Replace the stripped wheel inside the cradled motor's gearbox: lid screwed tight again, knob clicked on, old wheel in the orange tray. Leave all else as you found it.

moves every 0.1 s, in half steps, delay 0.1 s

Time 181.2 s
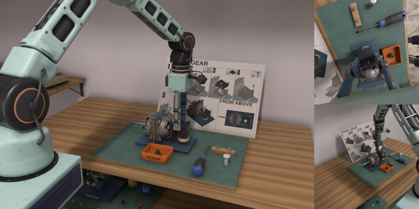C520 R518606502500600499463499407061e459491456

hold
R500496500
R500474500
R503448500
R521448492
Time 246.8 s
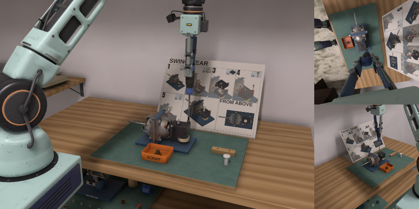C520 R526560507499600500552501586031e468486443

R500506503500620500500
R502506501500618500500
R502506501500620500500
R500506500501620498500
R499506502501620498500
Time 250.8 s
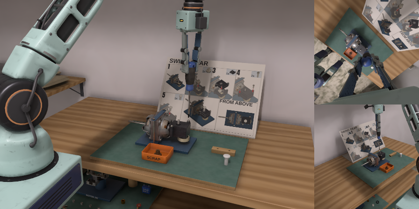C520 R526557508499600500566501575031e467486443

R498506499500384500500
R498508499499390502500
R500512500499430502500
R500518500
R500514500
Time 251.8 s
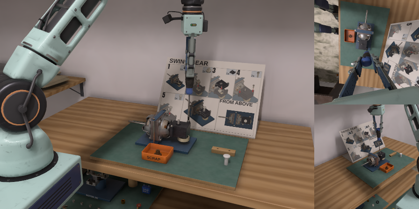C520 R525560507499600498498502600031e470487441

R502508501500598500500
R502508501500618500500
R502508501500618500500
R502508501500620500500
R502508501500618500500
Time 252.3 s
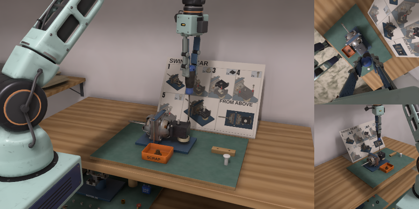C520 R526560508498600501584501555031e467486444

R502508501500618500500
R502508501498618499500
R500508503498618499500
R500508500500618500500
R501508498501618498500
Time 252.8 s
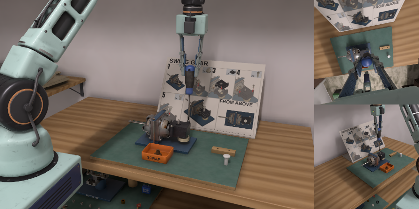C520 R526560508500600502588501452031e462485447

R500508500500620500500
R502508501500618500500
R500508500500618500500
R500506500500618500500
R499506502498618499500
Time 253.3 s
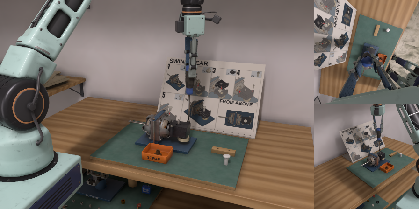C520 R526560507502600501497501400031e458485451

R499506502498620499500
R500506500501618498500
R500506500501618498500e482512524
R499506502501620498500
R497506503500620497500
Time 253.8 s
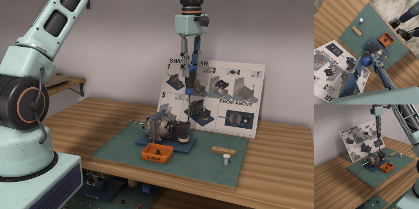C520 R526561507502600499410501457031e454488456

R499504502501612498500
R502496501500568500500
R502488501500520500500
R500484500500458500500
R499484502500408500500
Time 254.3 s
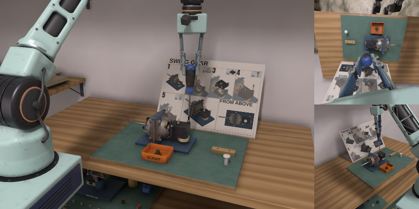C520 R526559507501600498400501494031e453489458

R502488501500386500500
R502490501500386500500
R501494498499384502500
R500498500499384502500
R502500501500384500500
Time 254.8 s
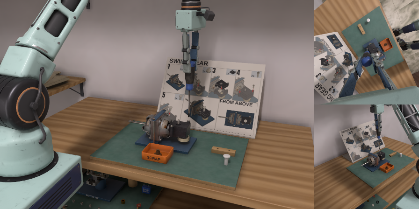C520 R526557507502600499459500409031e456486453

R500500500500384500500
R498498499499382502500
R500500500499384502500
R500500503499384502500
R499500502499384502500
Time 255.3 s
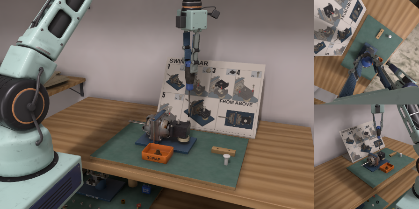C520 R526557508501600501562500422031e460485448

R500500500499386502500
R500500500500384500500
R500500500502384501500
R497500500499384502500
R498504499499382502500
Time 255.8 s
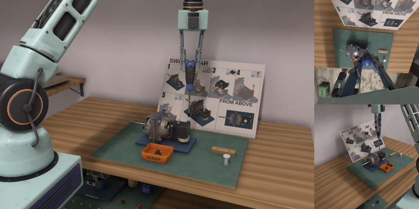C520 R526557508499600501598501518031e465485445

R499508502500384500500
R500506500500382500500
R498506499500384500500
R498506499499382502500
R498508499499392502500e508504497
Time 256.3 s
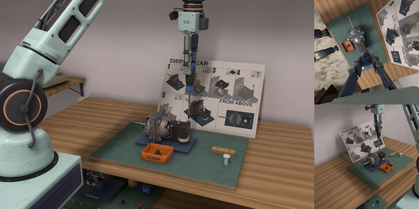C520 R526558508499600499528502596031e469487442

R500514500502434501500e503500500
R500518500500476500500e501500498
R500512500500496500500e501500498
hold
hold
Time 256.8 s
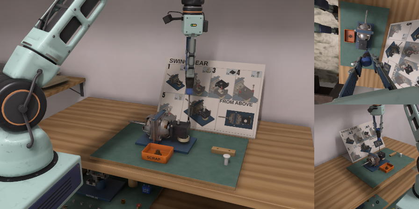C520 R526560507499600499498501600031e470487442

hold
R500508500500550500500
R500508500500598500500
R502508501500616500500
R502508501500620500500
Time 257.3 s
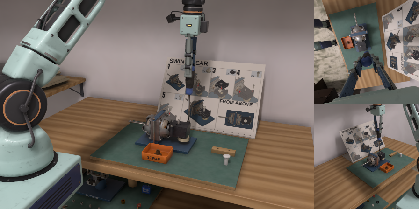C520 R526560507498600500552501585031e468486443

R502508501500620500500
R502508501500618500500
R500508503500618500500
R500508503500620500500
R500508500500622500500
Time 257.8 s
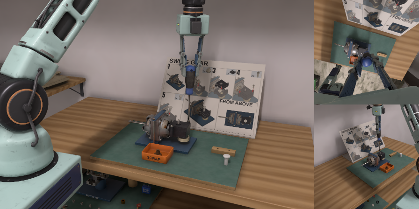C520 R526560508500600501600501493031e463485446

R500508500500620500500
R500508500500618500500
R502508501500620500500
R502508501500620500500
R500508500500618500500
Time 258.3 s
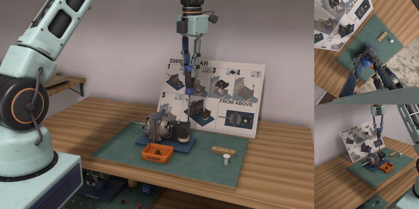C520 R526561507501600501540500408031e459485450

R500508500501620498500
R500508500501618498500
R500508500500620500500
R500506503500620500500
R499506502500620497500
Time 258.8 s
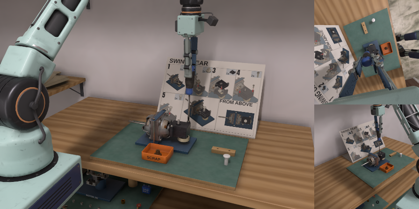C520 R526561507502600499436500423031e455487454

R499506502500618497500
R500506500501620498500
R502504501501610498500e487516524
R500496503501570498500
R500488503498518499500
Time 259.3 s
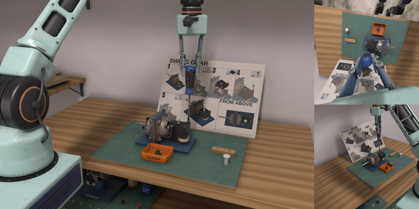C520 R526561507501600498400501506031e453490459

R500482500498458499500
R501484498500410500500
R500488500502388501500
R502492501500382503500
R500494500499384502500
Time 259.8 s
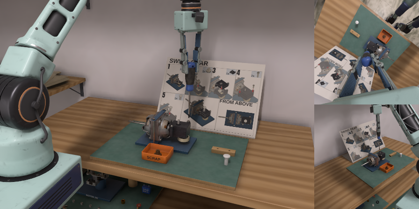C520 R526557507502600499423501436031e455488455

R500498500500382500500
R500498500500382500500
R500500500499384502500
R502500501499384502500
R502500501499384502500
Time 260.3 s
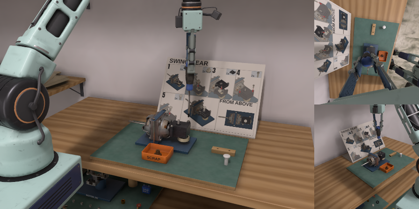C520 R526557508502600501522500403031e458485450

R500500500500384500500
R499500502500384500500
R497500500499384502500
R500500500499384502500
R500502500499384502500
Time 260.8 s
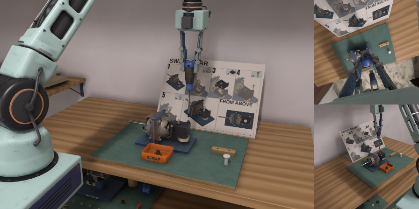C520 R526557508500600501597500475031e463485446

R500500500500382500500
R497502500500384500500
R497506500499384502500
R498508499499384502500
R500508500500384503500
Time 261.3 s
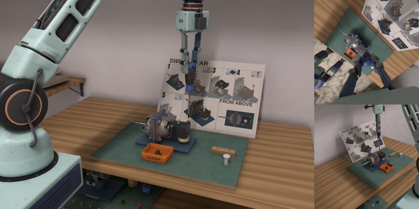C520 R526558508499600499567501574031e467486444

R498506499502382501500
R500506500500390500500
R500512500500432500500e503502500
R500518500500476500500
R500514500500496500500
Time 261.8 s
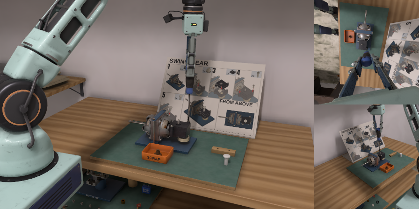C520 R526560508499600498499502600031e469487442

hold
hold
R500510500500550500500
R500510500500598500500
R500510503500618500500
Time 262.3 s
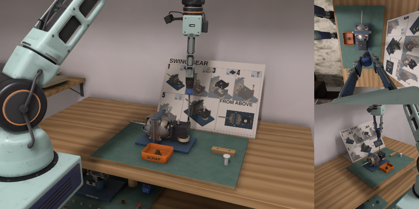C520 R526560507499600500533501595031e468486443

R500510503500618500500
R500510503500618500500
R502510501500620500500
R502510501500618500500
R502510501500618500500
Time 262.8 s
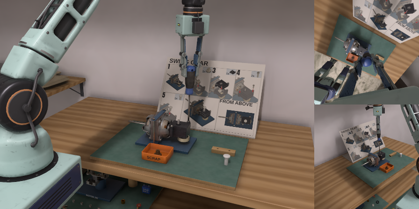C520 R526561508499600501599501515031e464485446

R502508501500620500500
R502508501500620500500
R500508500501618498500
R500508500501618498500
R500508500500620500500
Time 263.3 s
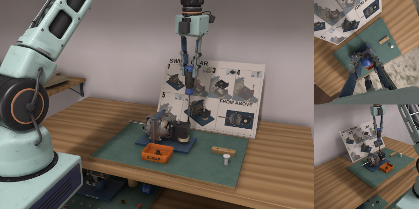C520 R526561507502600502559500419031e459485449

R502508501500618500500
R500508500500618500500
R500508500501620498500
R499508502501620498500
R499508502500620500500
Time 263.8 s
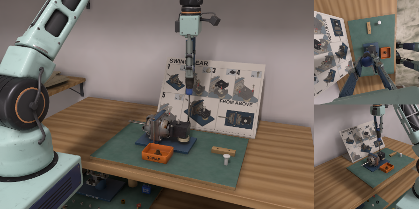C520 R526561507502600500455501410031e455486453

R500508503500620500500
R499508502501620498500
R499508502501620498500e483516528
R500508503501610498500
R500508503498572499500
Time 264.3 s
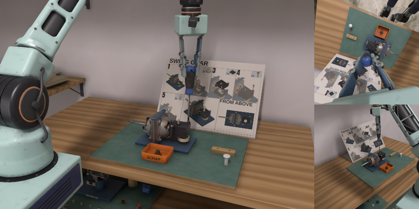C520 R526561507501600498400501497031e452490460

hold
hold
R502508501500502500500
hold
R502506501
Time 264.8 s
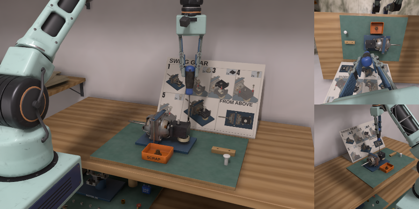C520 R526561507501600497400501508031e452491460

R500498500
R500488500501494498500
R500484500500452500500
R500484500500408500500
R503488500499388502500
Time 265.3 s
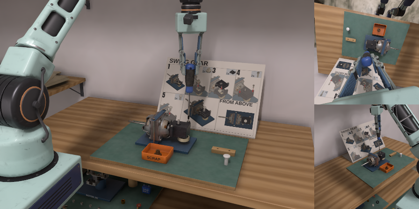C520 R526559507502600498404501473031e453489458

R500490500499386502500
R500494500500384500500
R500498500500384500500
R502500501499384502500
R502500501499384502500
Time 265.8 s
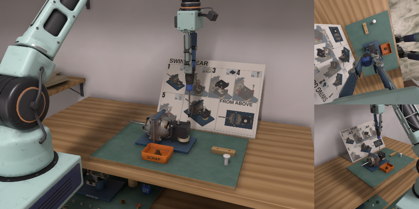C520 R526557507503600500479500402031e456486453

R500500500499384502500
R498500499499382502500
R499500502500384500500
R500500503500382500500
R500500500499386502500
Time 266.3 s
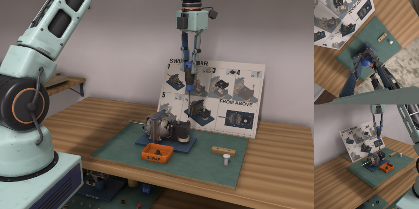C520 R526557508501600501577500437031e460485448

R500500500499384502500
R500500500499384502500
R497500500499386502500
R497504500500384500500
R500506500502384501500
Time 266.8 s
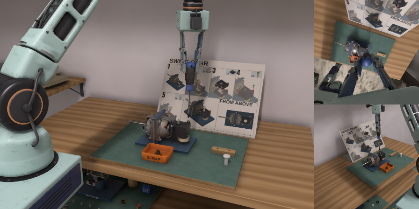C520 R526558508499600501592501539031e465485445

R500506500499384502500
R500506500499382502500
R498506499500382500500
R498508499500394500500
R498514499500434500500e503502500
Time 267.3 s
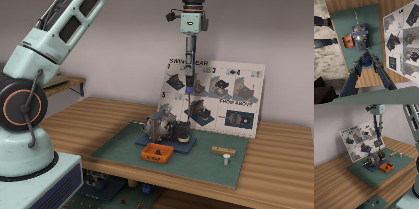C520 R526559508499600498509502600031e469487442

R500518500e499502504
R500512500500496500500
R500510500
hold
hold
R502510501500550500500
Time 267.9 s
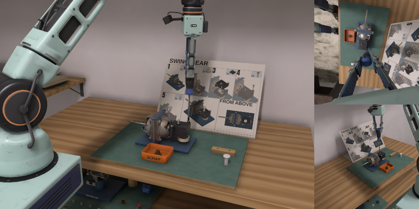C520 R525561507499600498498502600031e469487443

R502510501502598501500
R500510503500616500500
R500510503500618500500
R500510503500618500500
R502510501500618500500
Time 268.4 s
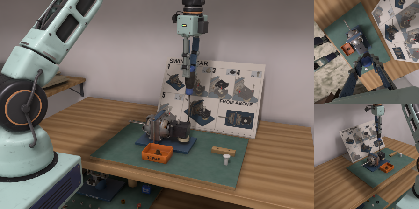C520 R526561508499600500577501564031e465486445

R502510501500620500500
R502510501501622498500
R502510501501620498500
R502510501500620500500
R502508501500622500500
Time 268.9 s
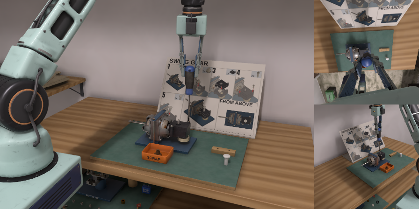C520 R526561508500600502592500462031e461485448

R502508501501616498500
R500508500501590498500
R500500500500488500500
R502500501499462502500
hold
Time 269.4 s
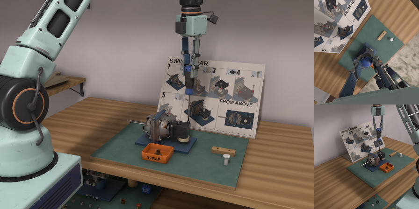C520 R526561508502600501566500425031e459485449

hold
hold
hold
hold
R500494500
R500490500
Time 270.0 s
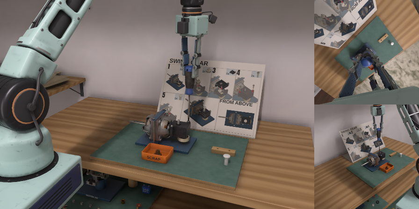C520 R526561508501600501566500425031e459485449

R500492500
hold
hold
R501482490507516501500
R503468476514538502500
